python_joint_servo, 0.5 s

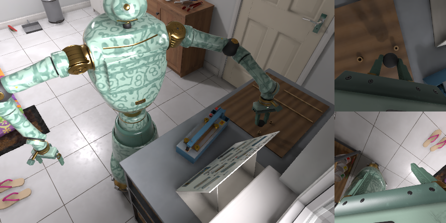R joints -24 86 -50 98 42 -17 88, 103 -523 682, 0 0 -100, -56 -83 0, 110. L joints 64 66 -72 65 109 -70 -4, 521 540 866, 25 -8 -97, -32 -95 -1, 38. Torso joints 345. Base. Camera 952 -322 1798, -58 35 -73, 49 87 3
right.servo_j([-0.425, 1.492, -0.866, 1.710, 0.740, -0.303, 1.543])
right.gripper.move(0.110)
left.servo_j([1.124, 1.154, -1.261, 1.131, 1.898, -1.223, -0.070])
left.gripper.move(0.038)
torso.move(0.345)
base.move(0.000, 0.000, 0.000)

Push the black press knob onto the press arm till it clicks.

right.servo_j([-0.421, 1.488, -0.868, 1.706, 0.750, -0.305, 1.531])
left.servo_j([1.230, 1.207, -1.346, 1.683, 1.731, -1.335, 0.492])
left.gripper.move(0.028)
torso.move(0.346)
